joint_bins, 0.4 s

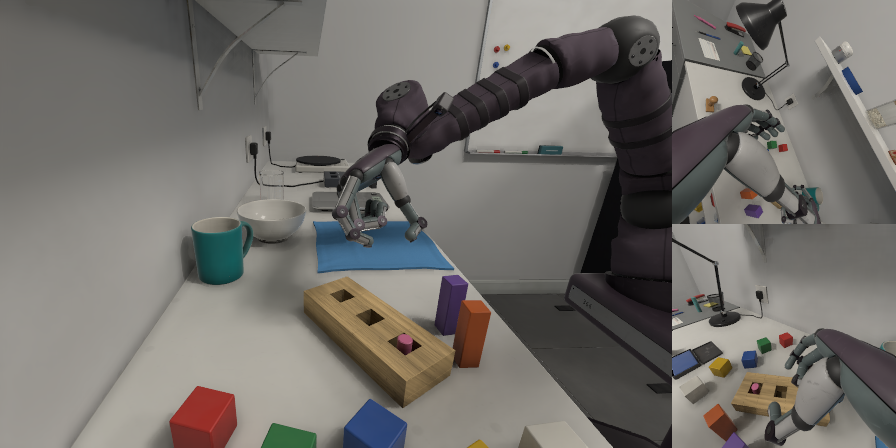R joints -37 41 -44 90 -105 -53 125, 681 41 127, -21 58 -78, 91 40 6, 32, tips 15 8 126, 15 76 126, 7 35 80, -9 32 70, -22 31 63. L joints 55 -47 42 116 40 32 69, 494 220 385, 81 -54 -21, -44 -81 38, 114, tips 15 24 137, 21 -109 141, 4 -109 141, -13 -110 136, -28 -111 118. Torso joints 400. Camera 786 428 298, -8 -93 -35, -100 7 3

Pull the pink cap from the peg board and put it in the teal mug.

131 146 131 111 118 117 128 72 128 128 128 128 128 128 128 128 128 128 128 128 128 128 128 128 128 128 128 128 128 128 255 128 128 128 128 128 128 128 128 128 128 128 128 128 128 128 128
